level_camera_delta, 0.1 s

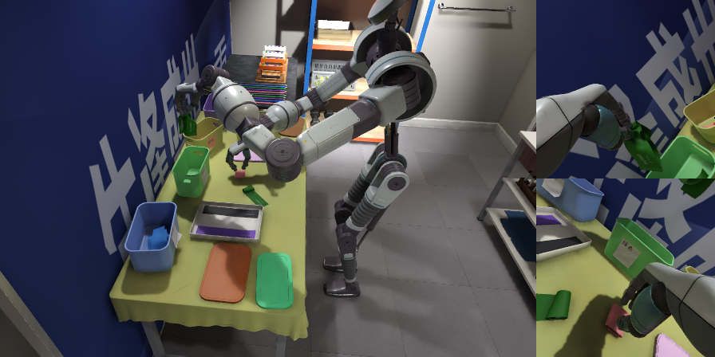R -119 1062 1410, -1 100 0, -99 -1 -14, 22, tips 21 37 153, 30 79 155, 6 79 155. L -336 724 1344, -28 96 3, 85 26 -45, 0, tips 24 -55 151, 31 -68 154, 8 -61 153. Base. Camera 1125, 2 63 78, 100 -2 0

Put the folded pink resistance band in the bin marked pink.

R500513502500500500499t500499500i500501500m500500500 L500519500500501499500t505457474i498531484m499513491 B500500500
